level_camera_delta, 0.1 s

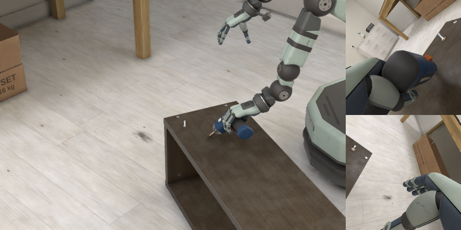R 205 920 1838, 0 100 0, -100 0 -1, 81, tips 13 -10 103, 18 89 104, 3 90 105, -11 90 102. L 176 1077 1527, -31 95 -4, 94 32 15, 13, tips 15 -28 103, 17 -55 105, 3 -51 105, -10 -48 102. Camera 1456, -1 56 83, 100 1 0

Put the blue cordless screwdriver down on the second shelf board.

R500500500500500500500 L503502501500500500487t500498499i500503500m500500500r500500500
